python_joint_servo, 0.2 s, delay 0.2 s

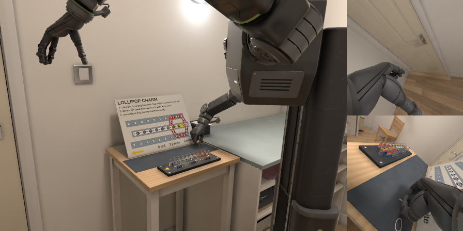R joints -32 50 22 57 108 -70 -108, 193 -561 10, -5 5 -100, 70 72 0, 0, tips 14 36 91, 16 44 92, 5 37 54, -9 35 48, -18 35 44. L joints 123 28 -112 98 83 -67 72, 569 70 461, 0 0 -100, -100 0 0, 81, tips 13 10 103, 18 -89 104, 3 -89 105, -11 -90 102, -24 -88 86. Torso joints 859. Base. Camera 238 682 466, 7 -97 -23, -100 -8 1
right.servo_j([-0.566, 0.866, 0.388, 0.998, 1.879, -1.221, -1.885])
right.gripper.move(0.000)
right.move_thumb(0.014, 0.036, 0.091)
right.move_index(0.016, 0.044, 0.092)
right.move_middle(0.005, 0.037, 0.054)
right.move_ring(-0.009, 0.035, 0.048)
right.move_little(-0.018, 0.035, 0.044)
left.servo_j([2.155, 0.487, -1.957, 1.715, 1.450, -1.170, 1.263])
left.gripper.move(0.081)
left.move_thumb(0.013, 0.010, 0.103)
left.move_index(0.018, -0.089, 0.104)
left.move_middle(0.003, -0.089, 0.105)
left.move_ring(-0.011, -0.090, 0.102)
left.move_little(-0.024, -0.088, 0.086)
torso.move(0.859)
base.move(0.000, 0.000, 0.000)

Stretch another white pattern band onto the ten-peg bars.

right.servo_j([-0.555, 0.865, 0.382, 0.987, 1.877, -1.222, -1.891])
right.move_thumb(0.014, 0.035, 0.090)
right.move_index(0.016, 0.044, 0.091)
right.move_middle(0.005, 0.037, 0.056)
right.move_ring(-0.009, 0.035, 0.051)
right.move_little(-0.018, 0.035, 0.047)
